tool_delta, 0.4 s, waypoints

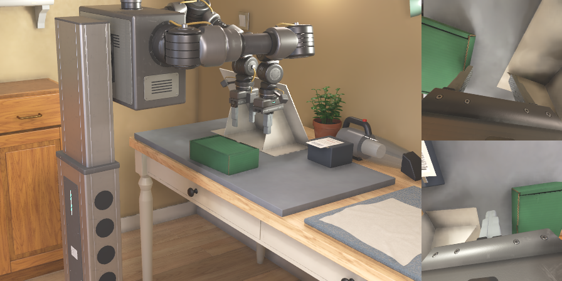R 208 592 2061, 0 100 0, -72 0 -70, 0. L 128 586 2161, 0 100 0, 72 0 70, 80. Base. Camera 733, 0 29 96, 100 -1 0

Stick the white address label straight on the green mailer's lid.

R560446494500500500537 L501500500501500500500 B500500500
